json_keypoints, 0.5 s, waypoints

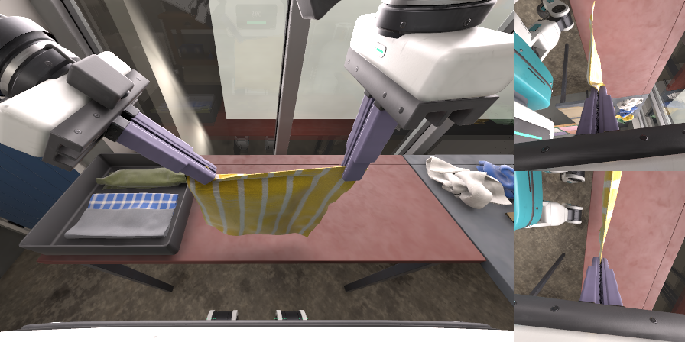R 315 -140 1092, 0 -10 -99, 100 0 0, 2. L 316 77 1086, 0 -65 -76, 100 -1 0, 2. Base. Head 0 49. Camera 148 0 1281, 66 0 -75, 0 -100 0
{"right": {"points": [315.1, -128.0, 1211.7, 304.2, -140.0, 1092.3, 326.1, -140.0, 1092.3]}, "left": {"points": [316.2, 155.9, 1177.0, 326.8, 77.3, 1086.3, 304.9, 77.5, 1086.2]}, "base": [0.0, 0.0, 0.000], "head": [-0.002, 0.851]}

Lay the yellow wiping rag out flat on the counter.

{"right": {"points": [308.0, -141.5, 1211.0, 298.3, -151.5, 1091.3, 318.3, -151.6, 1091.4]}, "left": {"points": [308.8, 151.6, 1169.1, 319.0, 65.2, 1085.8, 299.0, 65.2, 1085.8]}, "base": [0.0, 0.1, 0.000]}
